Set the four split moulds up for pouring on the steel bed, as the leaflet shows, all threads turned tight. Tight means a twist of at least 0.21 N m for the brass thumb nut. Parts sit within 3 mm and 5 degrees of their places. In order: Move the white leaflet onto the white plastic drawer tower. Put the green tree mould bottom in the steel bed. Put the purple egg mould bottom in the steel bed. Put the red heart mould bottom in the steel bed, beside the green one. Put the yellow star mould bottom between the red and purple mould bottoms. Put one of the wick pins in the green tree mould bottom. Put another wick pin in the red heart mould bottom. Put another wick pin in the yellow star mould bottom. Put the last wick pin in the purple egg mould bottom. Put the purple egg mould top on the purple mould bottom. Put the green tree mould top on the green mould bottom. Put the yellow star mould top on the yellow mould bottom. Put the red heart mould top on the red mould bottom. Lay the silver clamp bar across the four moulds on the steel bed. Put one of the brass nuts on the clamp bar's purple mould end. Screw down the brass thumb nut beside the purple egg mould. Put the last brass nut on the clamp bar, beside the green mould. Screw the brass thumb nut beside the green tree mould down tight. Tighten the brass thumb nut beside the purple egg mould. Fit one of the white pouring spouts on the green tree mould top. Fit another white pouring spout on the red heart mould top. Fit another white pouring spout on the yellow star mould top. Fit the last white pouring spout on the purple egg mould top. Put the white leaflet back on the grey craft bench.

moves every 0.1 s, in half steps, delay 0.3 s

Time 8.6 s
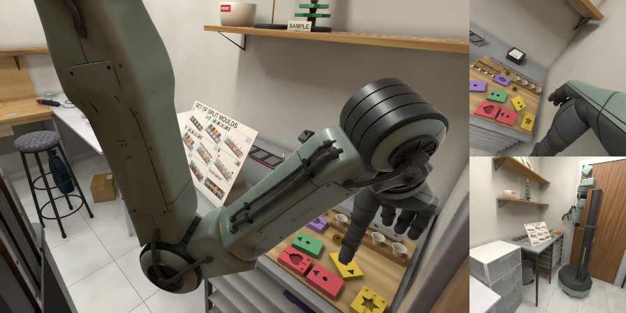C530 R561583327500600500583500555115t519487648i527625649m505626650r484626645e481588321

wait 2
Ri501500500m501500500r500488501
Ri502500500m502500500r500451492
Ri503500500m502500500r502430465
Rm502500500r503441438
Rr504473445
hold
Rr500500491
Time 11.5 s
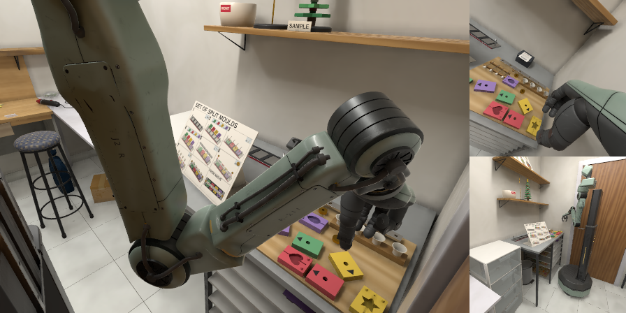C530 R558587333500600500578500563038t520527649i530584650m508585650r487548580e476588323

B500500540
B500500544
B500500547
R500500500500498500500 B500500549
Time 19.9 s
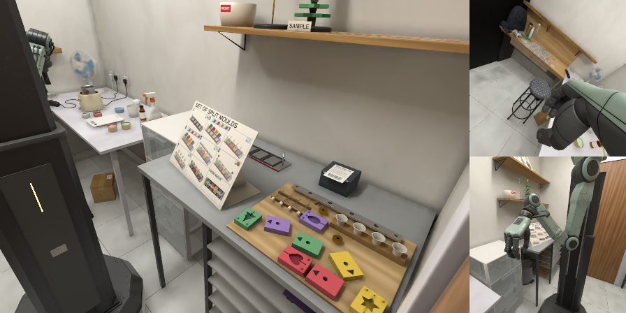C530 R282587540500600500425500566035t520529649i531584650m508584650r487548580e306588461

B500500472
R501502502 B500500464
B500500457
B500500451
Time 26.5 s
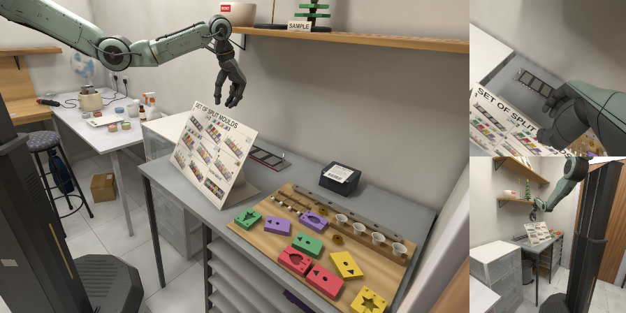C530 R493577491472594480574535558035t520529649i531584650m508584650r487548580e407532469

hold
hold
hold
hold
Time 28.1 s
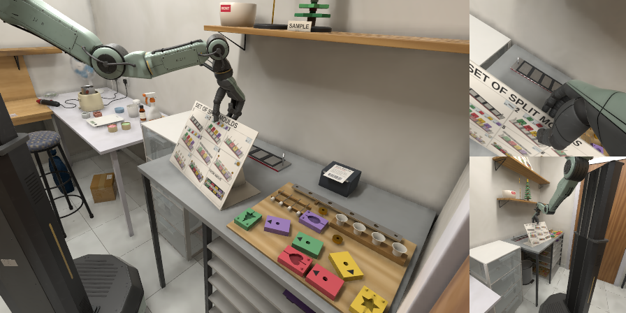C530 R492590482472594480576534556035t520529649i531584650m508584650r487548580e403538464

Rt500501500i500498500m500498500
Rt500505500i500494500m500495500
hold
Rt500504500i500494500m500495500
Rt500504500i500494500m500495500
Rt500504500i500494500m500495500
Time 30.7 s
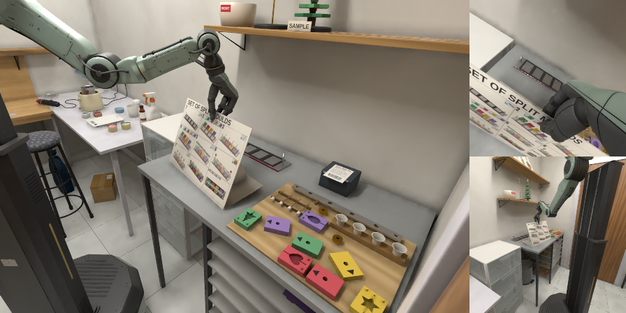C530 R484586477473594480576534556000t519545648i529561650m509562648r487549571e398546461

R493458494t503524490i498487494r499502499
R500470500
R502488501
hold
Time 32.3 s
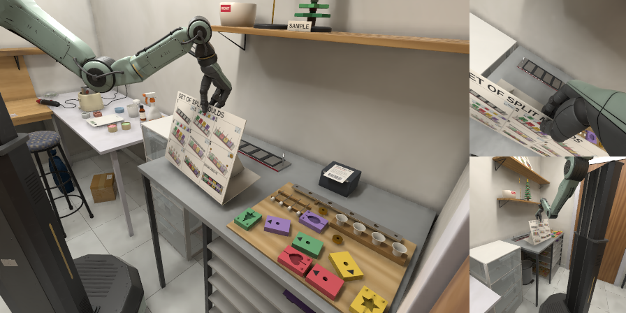C530 R479578472472594480576534556000t520545648i531561649m509562648r486552568e396548459

R444494593499480502500
R440494600500478500500
R439496604499478502500
R443494607501478502500
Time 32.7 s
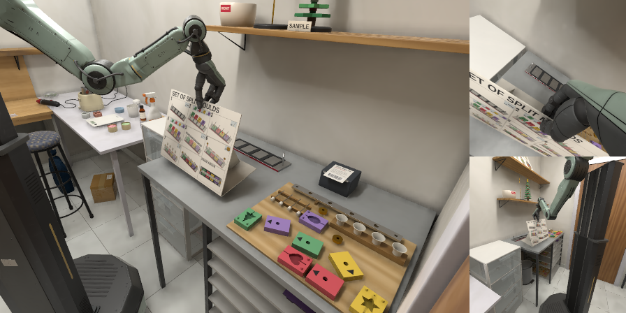C530 R472577484474594477570534562000t520545648i531561649m509562648r486552568e392551465

R444494609501478502500
R444494609500478500500
R447494608500480500500
R450494609501480502500
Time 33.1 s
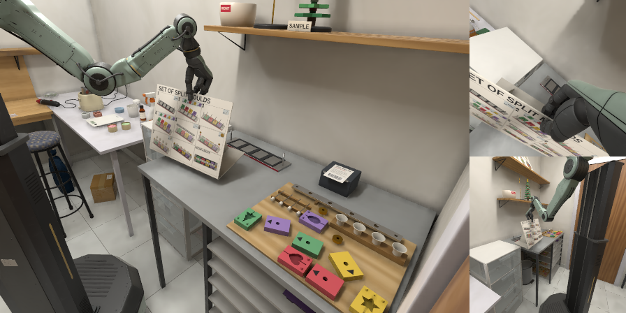C530 R459576507479594473559534573000t520545648i531561649m509562648r486552568e386555476

R452494611501478502500
R454494612502478501500
R450494609502480501500
R445494605502480501500
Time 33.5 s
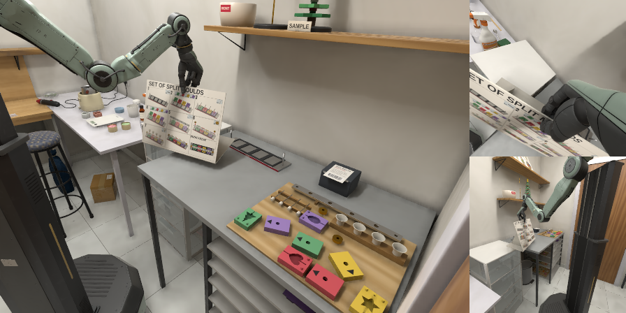C530 R448576531483594470546535582000t520545648i531561649m509562648r486552568e382555487

R439492604502478501500
R434494600500478500500
R431492598500478500500
R427494596502478501500t504524490i497489495m498490494
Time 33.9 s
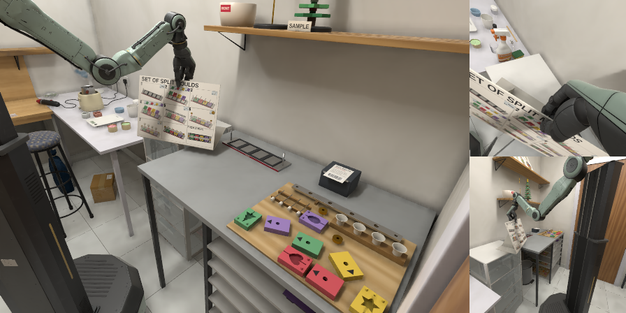C530 R437575555488594468532535588000t520545648i531561649m509562648r486552568e378551500

R423494594502478501500
R423494587502478501500
R430494577502482501500
R442494563502484501500
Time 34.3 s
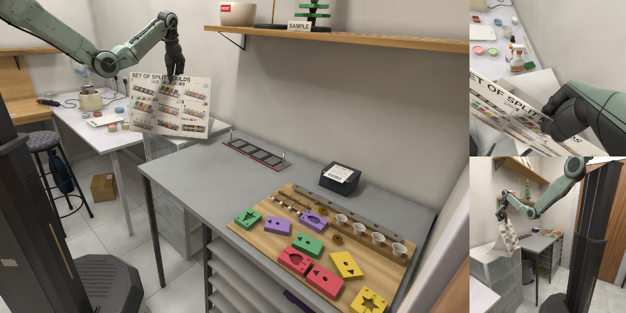C530 R422574577494594466517535592000t520545648i531561649m508562648r486552568e373547512

R457496545502488501500
R471494530502492501500
R483496516
R490498508500498500500
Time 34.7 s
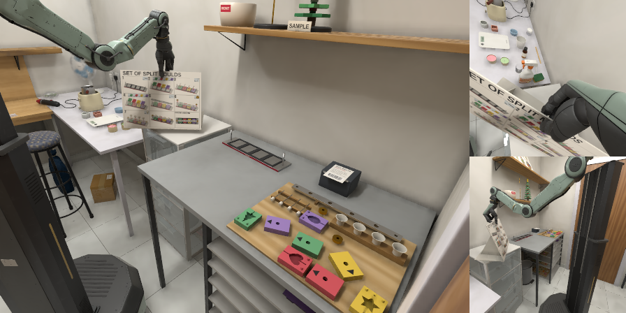C530 R407573594499594465503535594000t520545648i532561649m507562648r486552568e366543521

R495498503
hold
hold
hold
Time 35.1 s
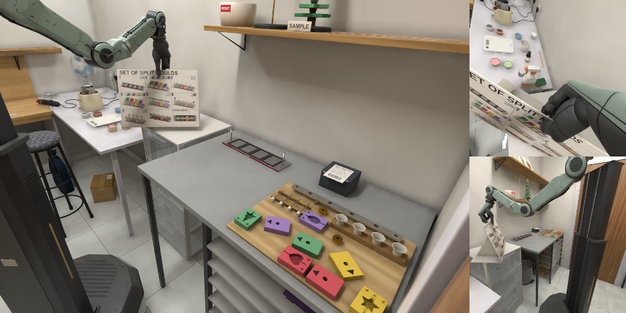C530 R403573599500594465499535594000t520545648i532561649m507562648r486552568e364542524

hold
hold
R500512500
R500524500
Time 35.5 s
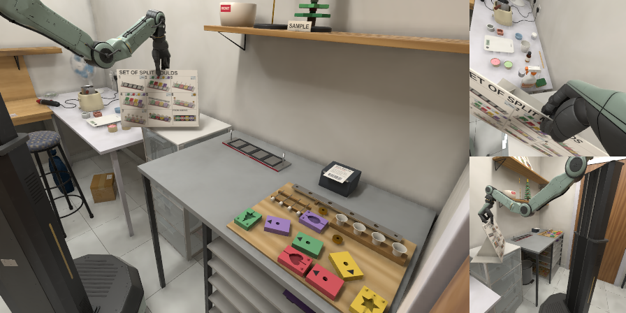C530 R402573599500594466499534594000t520545648i532561649m507562648r486552568e364542524

R500524500
R499518502
R499512512
R498508522
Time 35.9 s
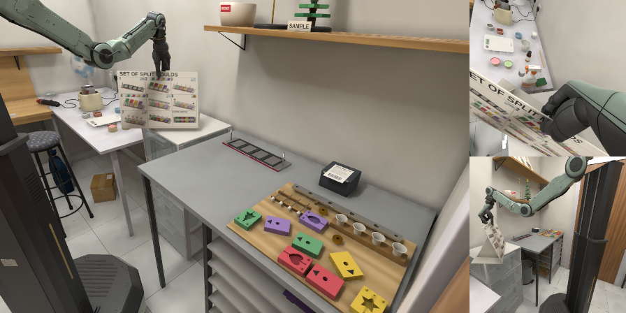C530 R403576599500594465499535594000t520545648i532561649m507562648r486552568e364542523

R499506529
R498510531i496488495m500491495
R498510531
R499510529
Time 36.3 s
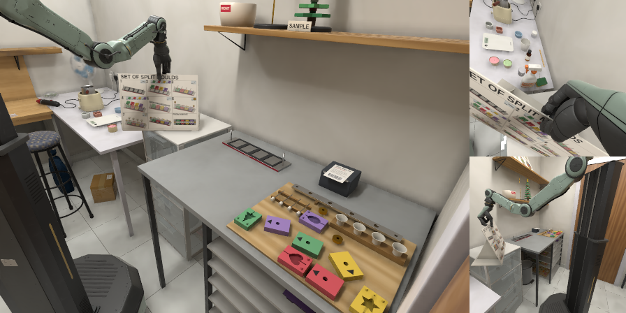C530 R403579602500594465499535594000t520545648i532561649m507562648r486552568e364541524

R499512527
R499514527
R499514527
R500514525
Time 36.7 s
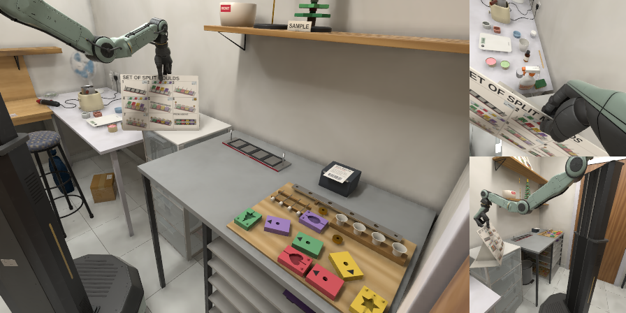C530 R402582608500594465499535594000t520546648i532561650m509563648r486552568e364536529

R500508515
R499504504
hold
hold
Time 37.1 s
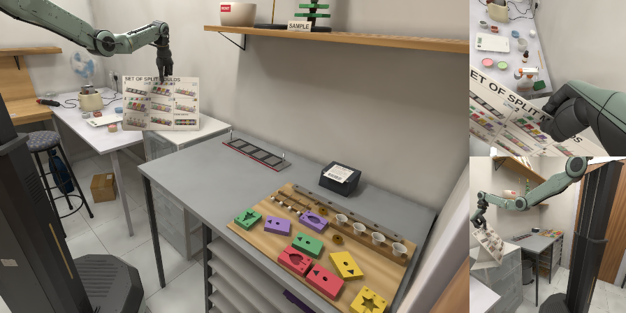C530 R402585614500594465499535594000t520546648i532561650m509563648r486552568e365531532

hold
hold
R502500501t503523491i495486494m498489494
R502502501
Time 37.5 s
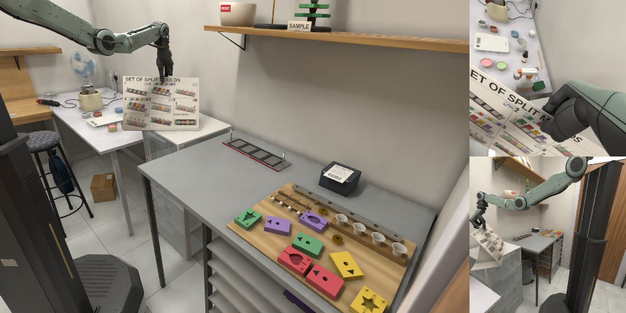C530 R402585615500594465499535594000t520546648i532561650m509563648r486552568e365530533

hold
hold
Rt503517494i498489496m498492496
Rt501506499i500496499m499497499
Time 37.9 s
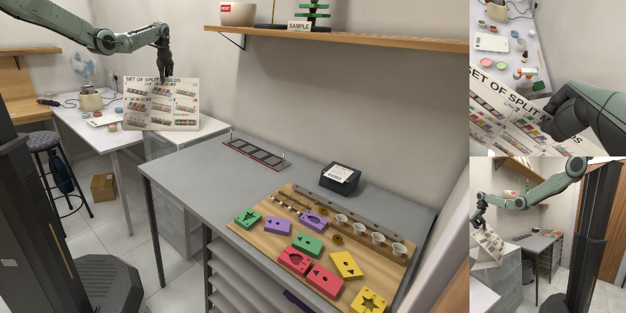C530 R402585615500594465499535594000t520546648i529562650m509563648r486552568e365530533

Rt500499500i500501500m501500500
Rm501501500
Rt500500499i499501499
Rt500500499m500501499
Rt500498500i500503500m500503500
Rt500493500i500511501m500509500r500498503
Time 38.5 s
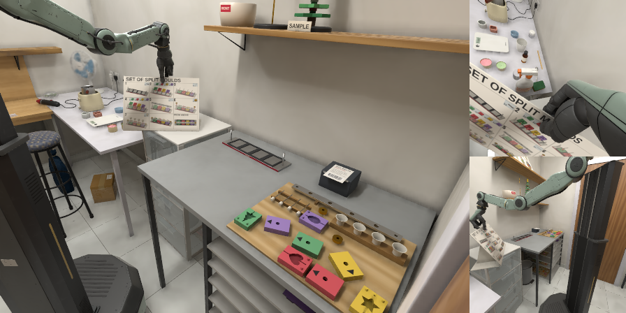C530 R402585615500594465499535594001t519544648i529563650m509564649r486552568e365530533

Rt500488501i501514500m500512501r501497507
Rt500487501i501514500m499512501r501497508
Rt500488501i501512500m499512501r500499507
Rt500489500i501511500m499511501r500499505
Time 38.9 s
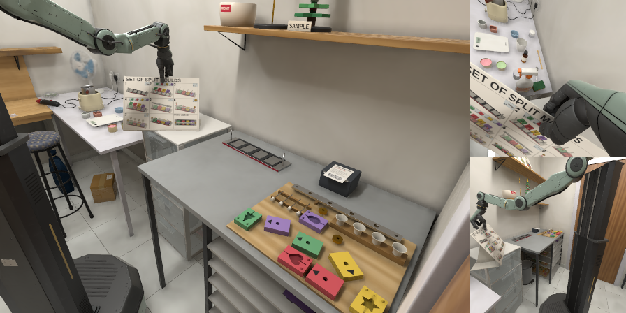C530 R403586615500594465499535594011t519540648i529570650m509570648r486551569e365530533

Rt500489500i500511500m500511501r500500503
Rt500489500i500511500m500511500r500500502
Rt500493500
Rt500497500
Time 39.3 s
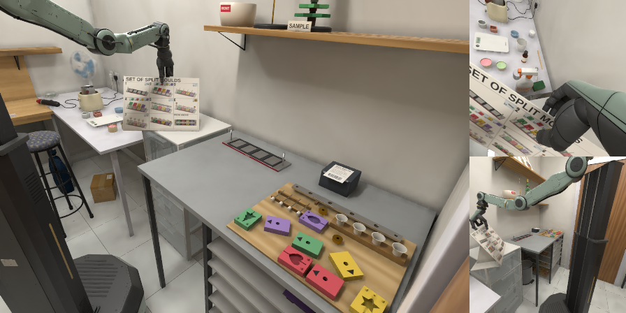C530 R402586615500594465499535594042t519524649i531586650m508586650r486548578e365530533

Rt501500500
Rt500501500
R500498500t500501500
R501492504
R499482510
R500472516
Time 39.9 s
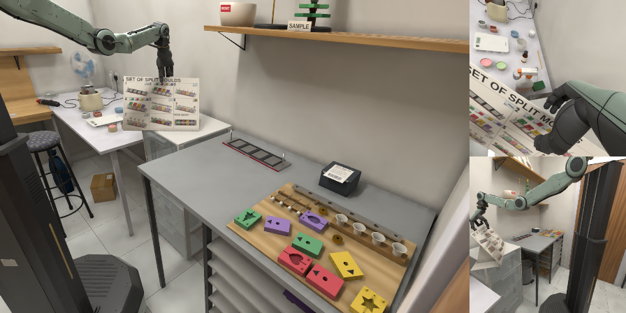C530 R402586615500594465499535594059t519517649i530595650m508595650r486549580e365530533

R499462518
R501456511
R505454495502502501500
R519458468502510501500
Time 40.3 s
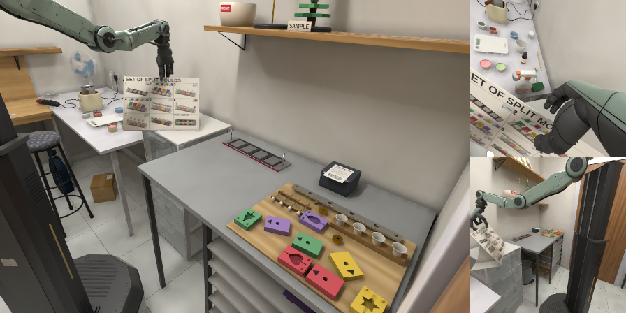C530 R403582617500594465499535594059t519517649i530595650m508595650r486549580e365527534

R530464442502518501500
R541474422502524501500
R551486408504528499500
R554496398504530499500
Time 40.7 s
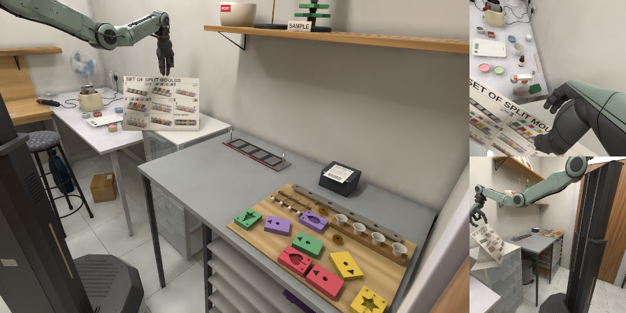C530 R404572616499594467502533594059t519517649i530595650m508595650r486549580e366526534

R557502393502534501500
R561502388502534501500
R561502386502534499500
R561502386502534499500
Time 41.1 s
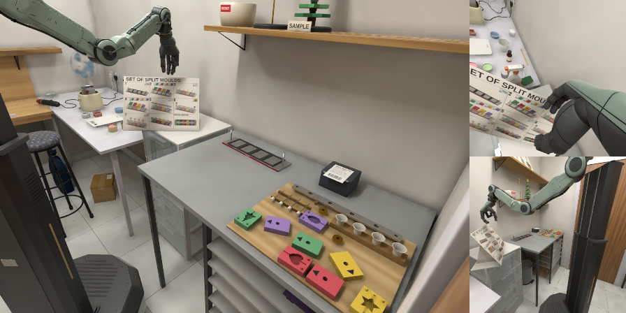C530 R414568597494596472521529593059t519517649i530595650m508595650r486549580e369540522

R559502387502536499500
R559502387501536498500
R559502387501534498500
R561500388503534497500
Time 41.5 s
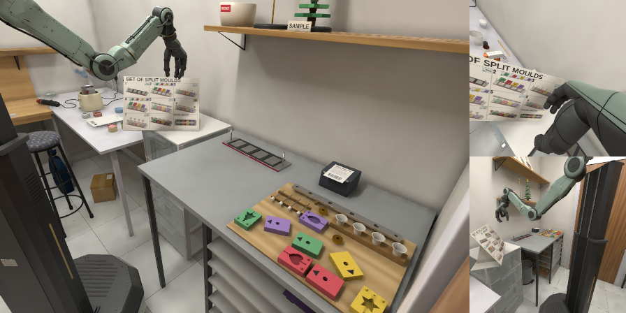C530 R427569573488597478545525586059t519517649i530595650m508595650r486549580e372551507

R561500388503534497500
R559502387501534496500
R559500387501534496500
R558500389501534496500
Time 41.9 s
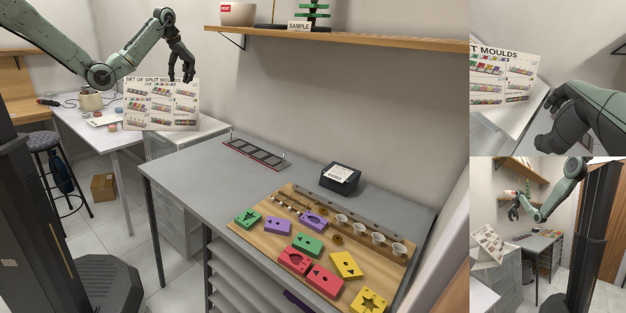C530 R440569549485598485567522571059t519517649i530595650m508595650r486549580e375557494

R558500391501534496500
R556502391502536494500
R556500389500536494500
R556500389499534496500
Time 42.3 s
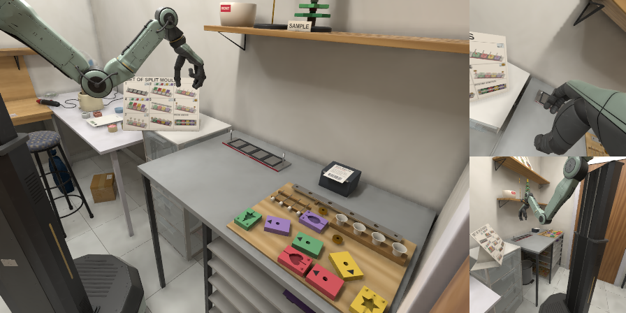C530 R453569525484598491583518552059t519517649i530595650m508595650r486549580e378559482

R558500391500534494500
R558500389500534494500
R558500389500534494500
R558500391500534494500
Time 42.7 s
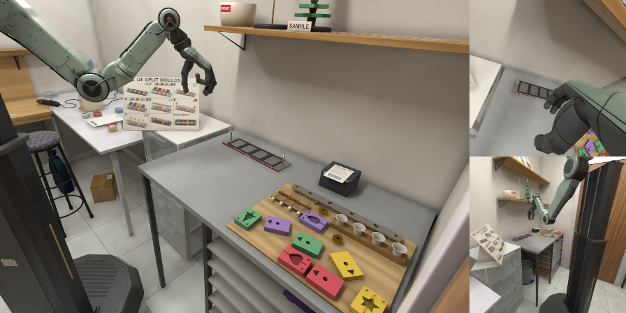C530 R466569501486599497595515528059t519517649i530595650m508595650r486549580e381560472

R558498391498534493500
R556498391498534493500
R556500391498534493500
R557500393498534493500
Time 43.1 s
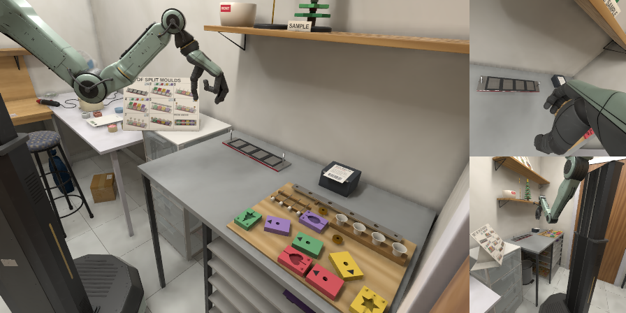C530 R479569476489599501599511503059t519517649i530595650m508595650r486549580e385558463

R557498393496534493500
R554500398496534493500
R548500411498530493500
R539498430497522495500
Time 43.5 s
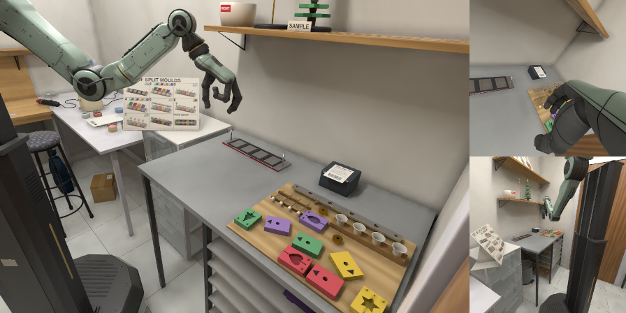C530 R491569452493600502597507477059t519517649i530595650m508595650r486549580e391553455

R528498449497516495500
R516500469497510495500
R508500484497506497500
R506498493
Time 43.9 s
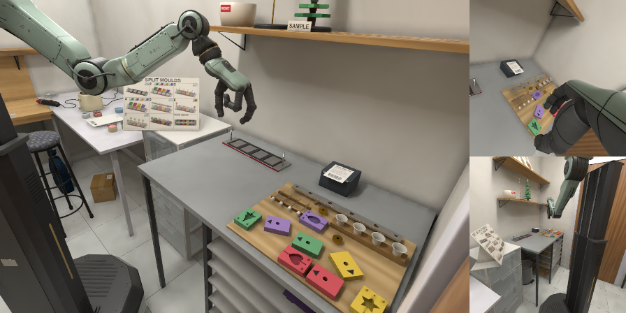C530 R502569432496600502590504456059t519517649i530595650m508595650r486549580e397546448

hold
R500500500
hold
R500500500500502500500
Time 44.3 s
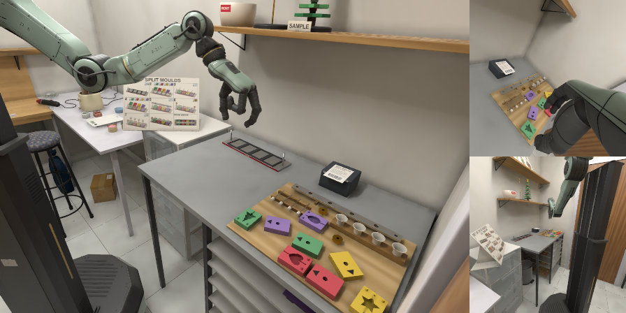C530 R505569427498600501587502452059t519517649i530595650m508595650r486549580e398544447

hold
R499500502500500500500
hold
R498500499
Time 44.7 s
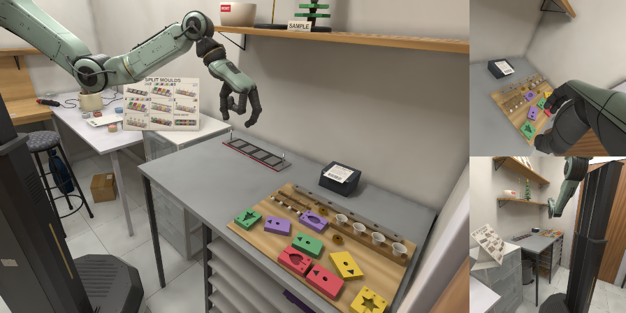C530 R505569427498600501587502451059t519517649i530595650m508595650r486549580e398544447

R498498499
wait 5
Re502504501
R498498499
Re504510499
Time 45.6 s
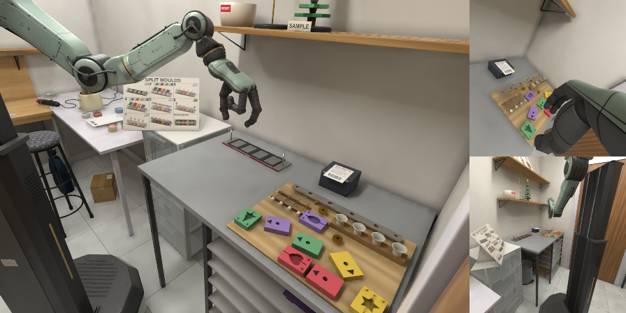C530 R505569427498600501587502451059t519517649i530595650m508595650r486549580e398544447

R500498500e506512500
Re506516500
Re508514500
Re509516498
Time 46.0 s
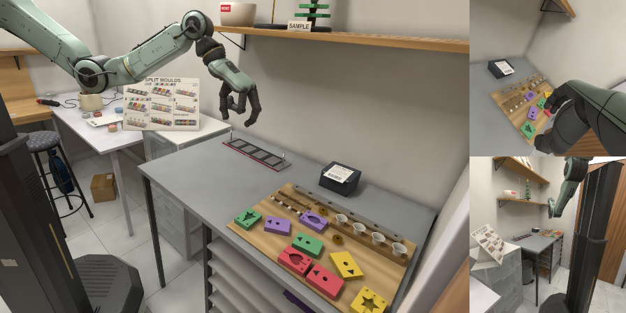C530 R505568427499600501587502451059t519517649i530595650m508595650r486549580e399545447

Re511518499
Re511520499
R500498500e511520499
Re513518499
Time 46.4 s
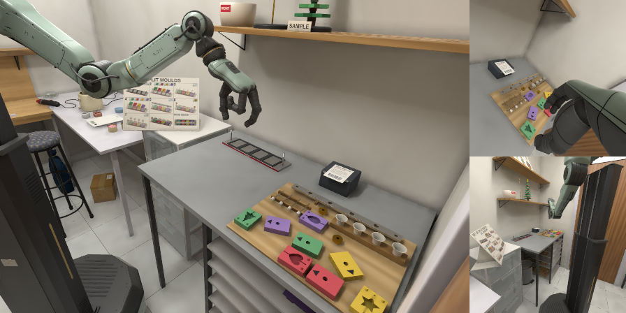C530 R505569427499600501587502451059t519517649i530595650m508595650r486549580e400549447

Re513520499
Re513520497
Re513520497
Re513520497
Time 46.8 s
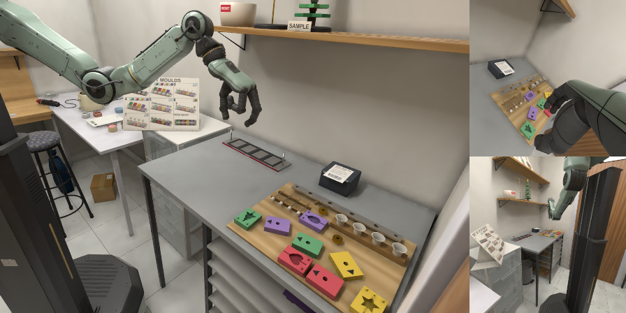C530 R505569427499600501587502451059t519517649i530595650m508595650r486549580e403553446

Re515520498
Re515520498
Re515520498
Re515518498
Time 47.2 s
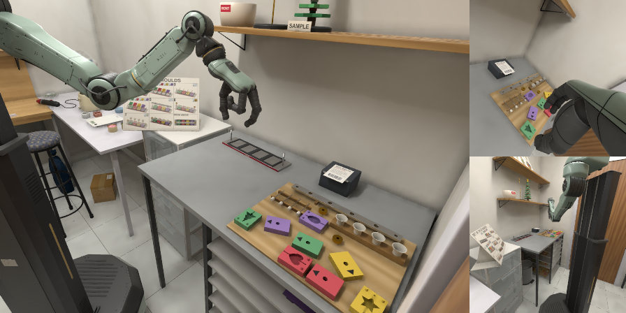C530 R505569427499600501587502451059t519517649i530595650m508595650r486549580e406558446

Re513518497
Re513516499
Re513516499
Re513516499
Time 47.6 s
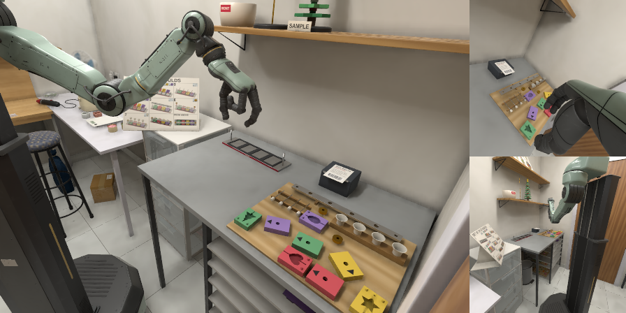C530 R505569427499600501587502451059t519517649i530595650m508595650r486549580e409563446

Re513516499
Re513514499
Re513514499
Re511512499
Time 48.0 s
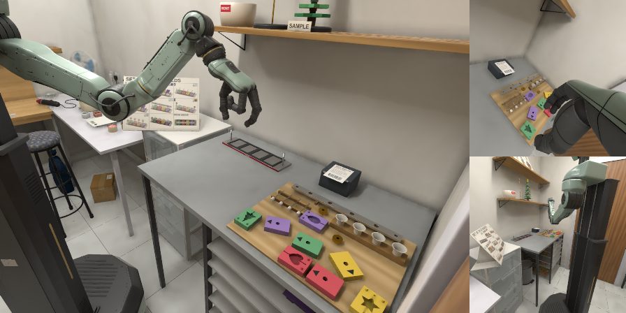C530 R505569427498600501587502451059t519517649i530595650m508595650r486549580e412566445

R500500500e509510498
Re506510500
Re506508500
Re504508499
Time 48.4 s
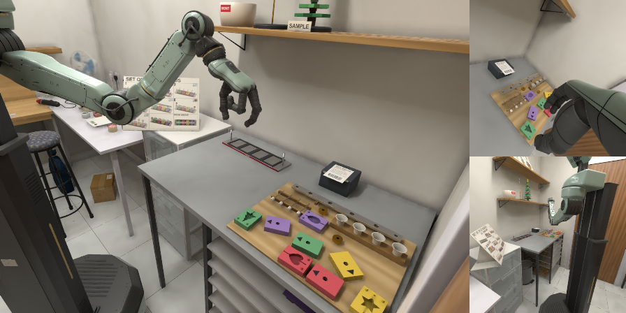C530 R505568427499600501587502451059t519517649i530595650m508595650r486549580e414569445

Re504506499
hold
R498502499e502504501
Re502506501
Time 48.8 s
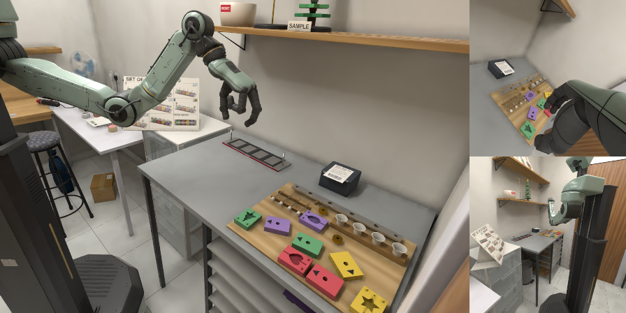C530 R505568427498600501587502451059t519517649i530595650m508595650r486549580e416571445

hold
hold
hold
hold
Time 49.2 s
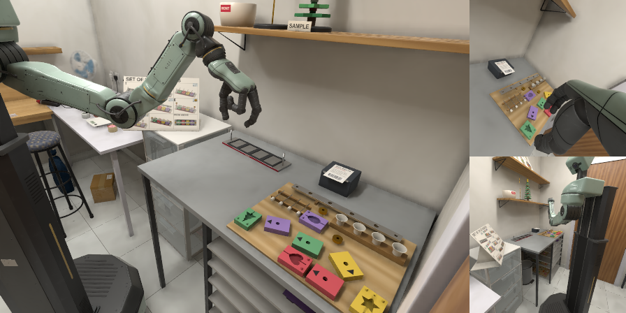C530 R505569427498600501587502451059t519517649i530595650m508595650r486549580e417572445

R503518495500502500500
R508538486500504500500
R512562476501508498500
R516576469499510498500
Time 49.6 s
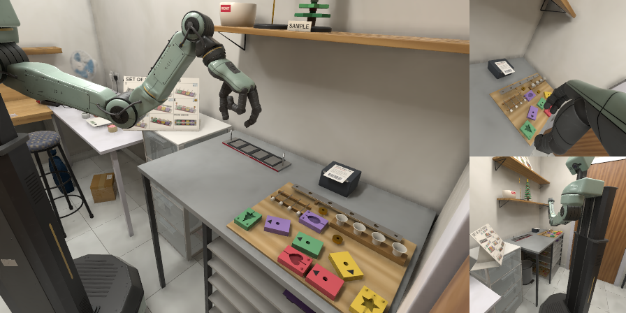C530 R505569427499600501587502451059t519517649i530595650m508595650r486549580e417572445

R520592464499512498500
R523602461499512498500
R521606458499514498500
R521602460499514498500
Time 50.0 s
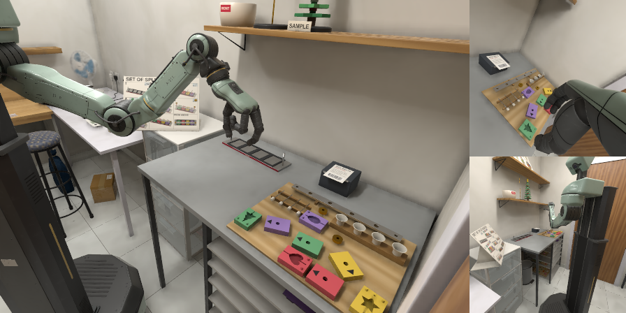C530 R508583422499600500584501446059t519517649i530595650m508595650r486549580e414578443

R517590465499512496500
R516574471497508495500
R511554480497506497500
R508536486499506498500
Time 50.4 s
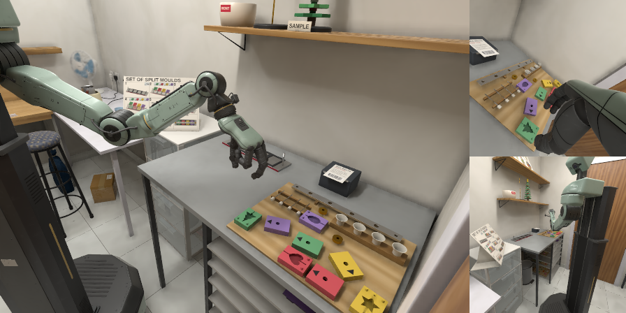C530 R513606413500600500578501437059t519517649i530595650m508595650r486549580e411585441

R504520491
R502512494
hold
hold
